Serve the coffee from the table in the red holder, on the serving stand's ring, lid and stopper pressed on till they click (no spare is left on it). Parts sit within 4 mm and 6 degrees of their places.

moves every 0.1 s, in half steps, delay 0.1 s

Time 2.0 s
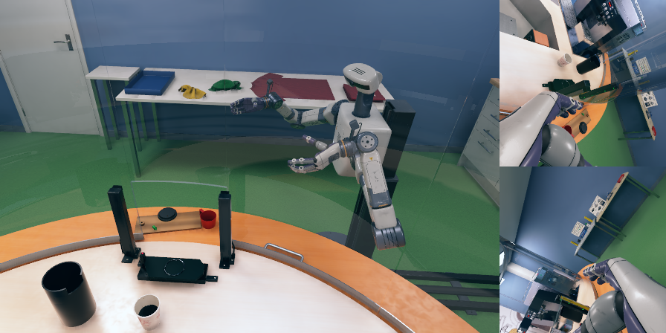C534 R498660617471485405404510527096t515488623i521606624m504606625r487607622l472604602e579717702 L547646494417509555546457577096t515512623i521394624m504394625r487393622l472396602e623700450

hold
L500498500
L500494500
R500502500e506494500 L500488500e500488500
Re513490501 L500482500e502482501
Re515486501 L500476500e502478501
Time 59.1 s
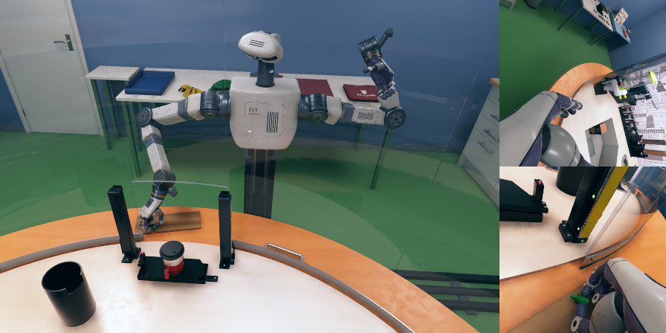C534 R405756506514598484426500433001t518534606i519557608m506544568r490540561l479540555e388673600 L618598537448512416424449540096t515512623i521394624m504394625r487393622l472396602e660652583

Rm500500497r500501497l500501498
R503486500501498502500
R509462498501496507500
R520446497500492516500m500501498r499501499l500501498
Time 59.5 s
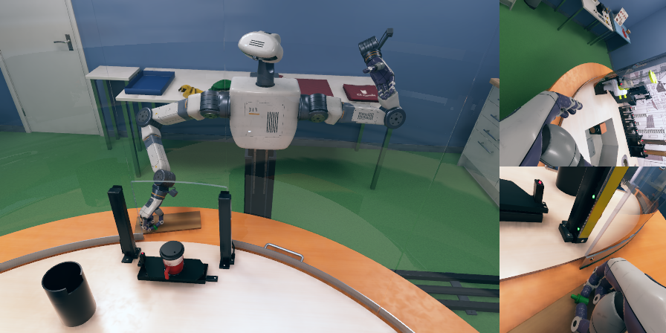C534 R405755506514598484426500433001t518534606i518557608m506544565r490541558l479540553e388673600 L618598537448512416424449540096t515512623i521394624m504394625r487393622l472396602e660652583

R534446498498486527500
R542454498499480534500
R543464494498478537500r500502499
R540472484500478536500
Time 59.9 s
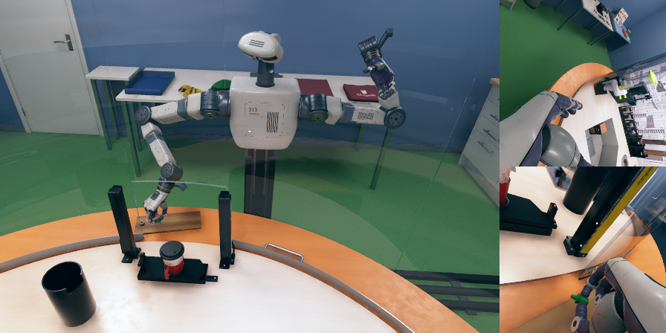C534 R411745506499599484433487427002t518534606i518557608m506545563r490542557l478541551e387671599 L618598537448512416424449540096t515512623i521394624m504394625r487393622l472396602e660652583

R539476475502478534500
R534476463502478534500
R533474451503478536500
R530474441504478535500
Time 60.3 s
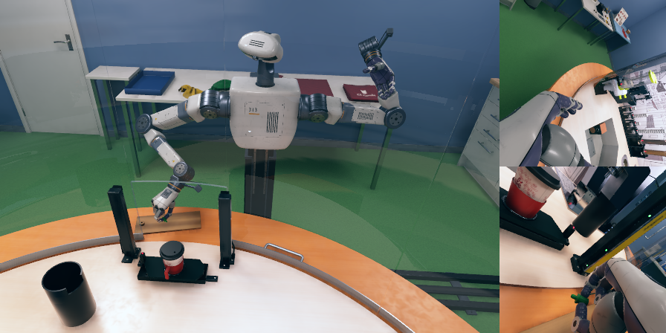C534 R417739501477596483450473417002t518534606i518557608m506545563r490543556l478541551e389679593 L618598537448512416424449540096t515512623i521394624m504394625r487393622l472396602e660652583

R527476433504476535500
R523476429503476533500e522540440
R521472430503478533500e520532438
R522466434502478534500
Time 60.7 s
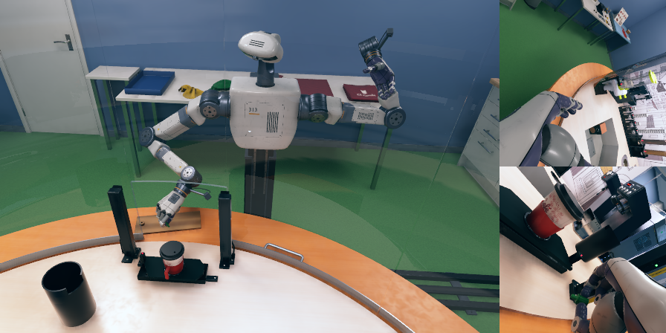C534 R422734488457588480472466410002t518534606i518557608m506545563r490543556l478541551e394690582 L618598537448512416424449540096t515512623i521394624m504394625r487393622l472396602e660652583

R524460440500478536500
R522454447497478535500
R521450453496478534500
R521446458494476535500
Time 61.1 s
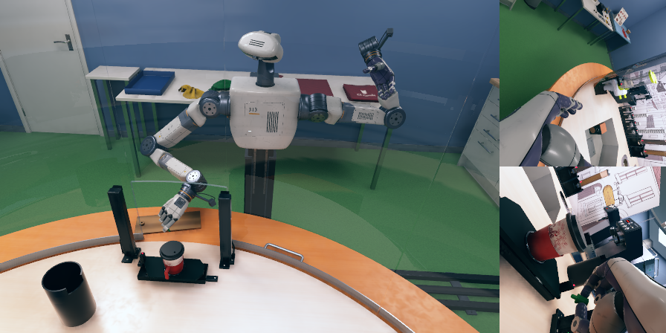C534 R426725475440575473495462407002t518534606i518557608m506545563r490543556l478541551e397695571 L618598537448512416424449540096t515512623i521394624m504394625r487393622l472396602e660652583

R520442464493478533500
R521442466493478533500
R523446467494478535500
R524454463496478536500
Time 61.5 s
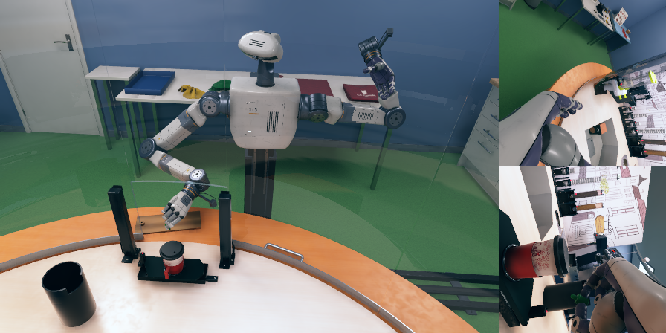C534 R430713467429558460518461410002t518534606i518557608m506545563r490543556l478541551e398694564 L618598537448512416424449540096t515512623i521394624m504394625r487393622l472396602e660652583

R525466460499478534500e498488468
R530482457502478534500e503492465
R531496453506478533500
R535514447512480534500
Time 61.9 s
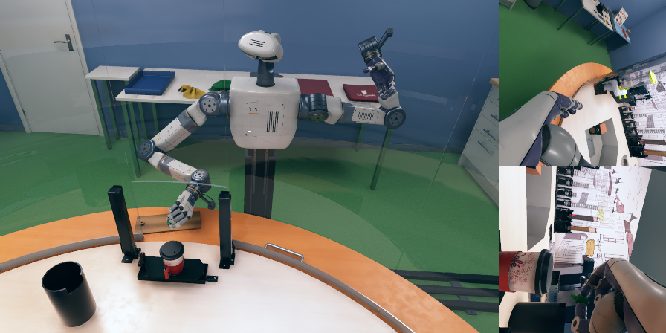C534 R435705458424539448541467415002t518534606i518557608m506545563r490543556l478541551e398693558 L618598537448512416424449540096t515512623i521394624m504394625r487393622l472396602e660652583

R535526444514480535500
R526536439515482532500
R509536434514484527500
R498526448510488520500
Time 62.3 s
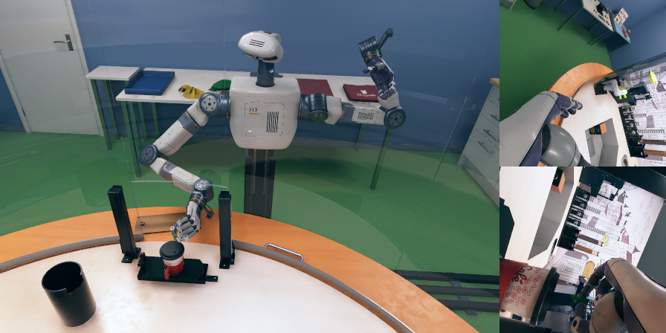C534 R441709447424526441558486419002t518534606i518557608m506545563r490543556l478541551e402694550 L618598537448512416424449540096t515512623i521394624m504394625r487393622l472396602e660652583

R496512472
R498502494
hold
hold
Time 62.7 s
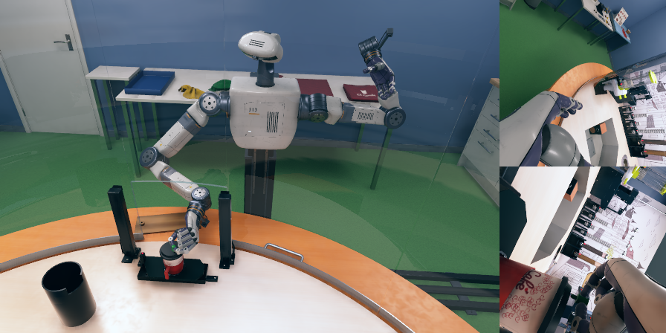C534 R441712440424522438562496422002t518534606i518557608m506545563r490543556l478541551e404694546 L618598537448512416424449540096t515512623i521394624m504394625r487393622l472396602e660652583

R500502500
R498506501498500501500
R498510504498500504500
R498508504
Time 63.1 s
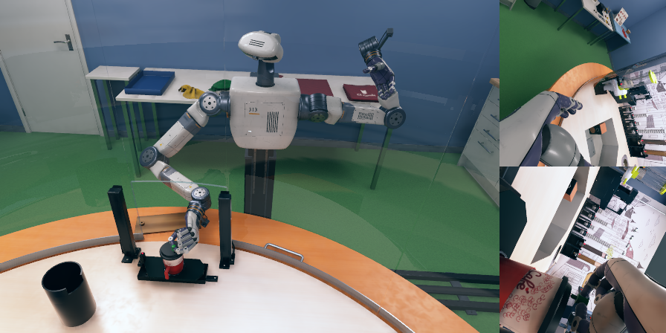C534 R441713440424522438562495422002t518534606i518557608m506545563r490543556l478541551e404694546 L618598537448512416424449540096t515512623i521394624m504394625r487393622l472396602e660652583

R501506502
R500506500
R500506500
R500506500
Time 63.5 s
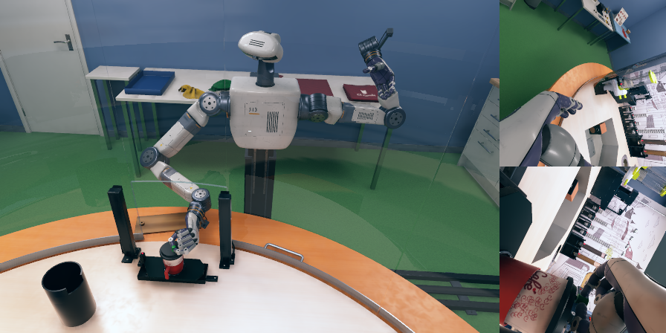C534 R441714441424520438563496422002t518534606i518557608m506545563r490543556l478541551e404695547 L618598537448512416424449540096t515512623i521394624m504394625r487393622l472396602e660652583

R500506500
R500506500
R500506500
hold
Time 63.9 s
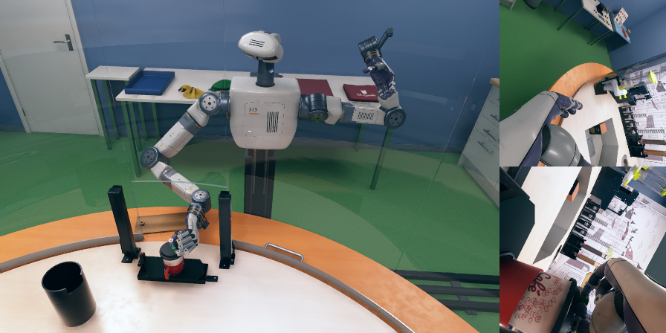C534 R441715441424520438563496422002t518534606i518557608m506545563r490543556l478541551e404695547 L618598537448512416424449540096t515512623i521394624m504394625r487393622l472396602e660652583

hold
hold
R500502500t500507496i501493496
R500506500499500498500t500509495i502492495
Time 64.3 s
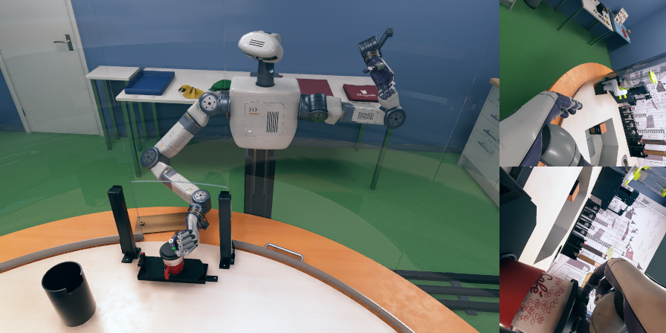C534 R441716441424520438563496422002t518534606i518557608m506545563r490543556l478541551e404695547 L618598537448512416424449540096t515512623i521394624m504394625r487393622l472396602e660652583

R500510500493500495500i502491495
R498510501488500491500t501509496i502490495
R498514501487500490500
R500518500487500490500
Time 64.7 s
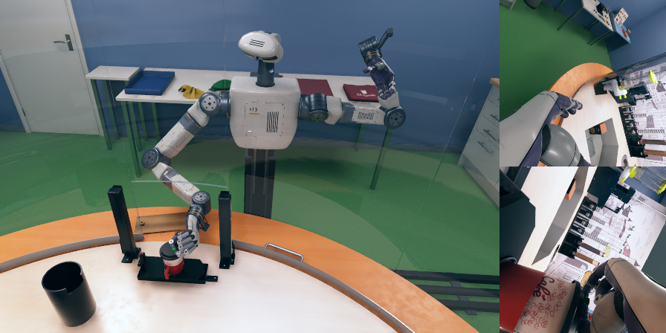C534 R441717441425520437562490422001t516535606i519557608m506545563r490543556l478541551e405696548 L618598537448512416424449540096t515512623i521394624m504394625r487393622l472396602e660652583

R500520500491500492500
R498522501494500492500
R497520500
hold
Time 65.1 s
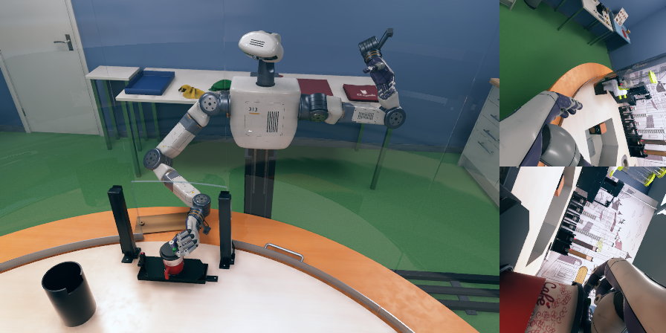C534 R441718441426520436561481423000t514535605i519557608m506545563r490543556l478541551e406698550 L618598537448512416424449540096t515512623i521394624m504394625r487393622l472396602e660652583

R499510498508500507500
R499504498515500513500e492486486
R499498498518500514500t507508497
R499494498517500512500
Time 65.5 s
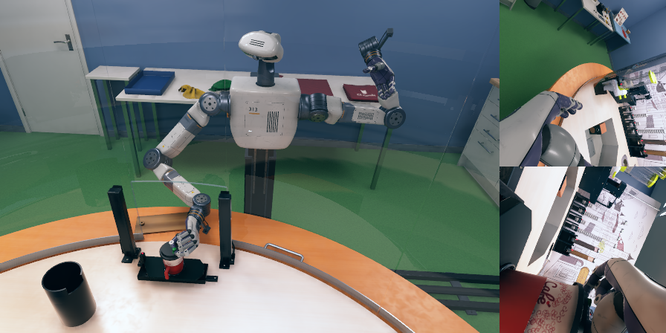C534 R441718441425520437562486423000t514535605i519557608m506545563r490543556l478541551e406697549 L618598537448512416424449540096t515512623i521394624m504394625r487393622l472396602e660652583

R500494500
R500496500504500505500
hold
hold
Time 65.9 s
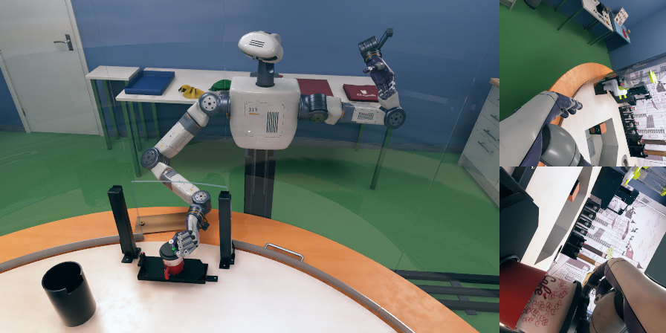C534 R441717441424520438562495422001t517534606i519556608m506545563r490543556l478541551e404695547 L618598537448512416424449540096t515512623i521394624m504394625r487393622l472396602e660652583

Rt501507497i501493496
Rt500503499i500497499
Rt500499500i500501500
Rt500497500i500503500
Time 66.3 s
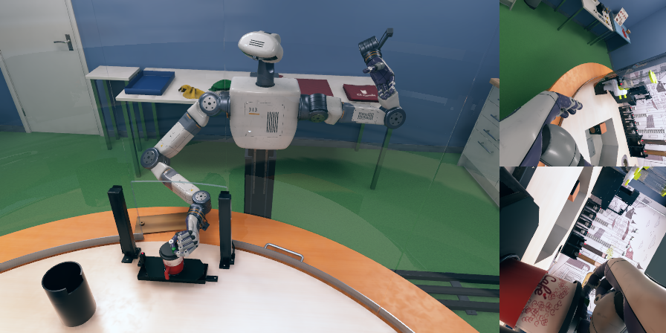C534 R441717441424520438562496422001t517534606i519556608m506545563r490543556l478541551e405695547 L618598537448512416424449540096t515512623i521394624m504394625r487393622l472396602e660652583

Rt501495499i500505499
Rt500490501i499511499m500499505r500498503l500499503
Rt500493501m500500506r500499503
Rt500498500i499505500m500500506r500498506l501498506
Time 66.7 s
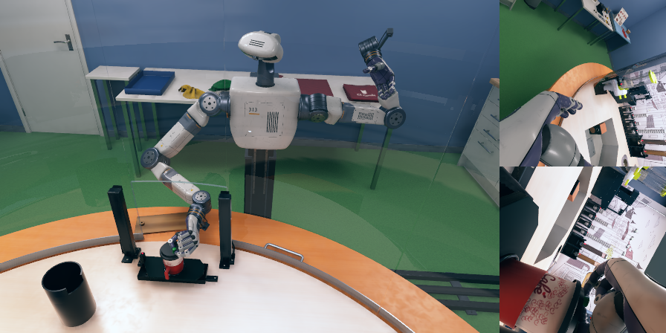C534 R441717441424520438562495422010t517528606i518563608m506544564r490543557l478541551e405695547 L618598537448512416424449540096t515512623i521394624m504394625r487393622l472396602e660652583

Rm500500506r500499504l501499503
Rm500499505
Rr500500502l500500502
Rr500500502
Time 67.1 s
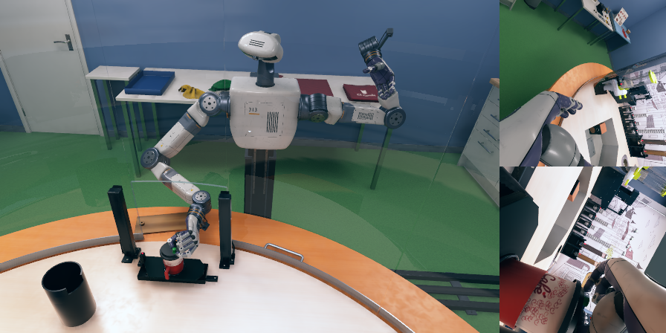C534 R441717441424520438562495422015t517526606i517568608m506544572r490541562l479539556e405695547 L618598537448512416424449540096t515512623i521394624m504394625r487393622l472396602e660652583

Rm500500501r500500502
Rr500500502l500500502
R500498500
R502494503r500500502
R510490510r500499501l501500501
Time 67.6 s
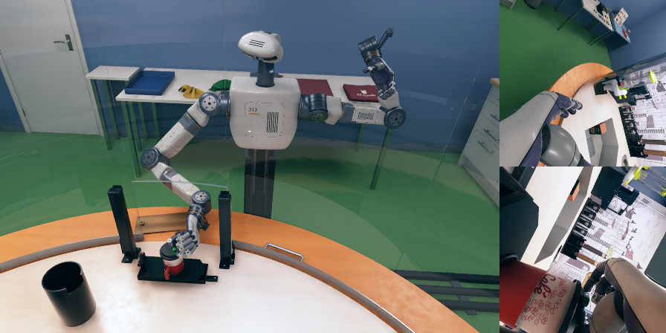C534 R441717441424520438562496422014t517526606i517568608m506543574r490541565l478539559e405695547 L618598537448512416424449540096t515512623i521394624m504394625r487393622l472396602e660652583

R522492518
R522494534
R508492555503500500500
R491492576
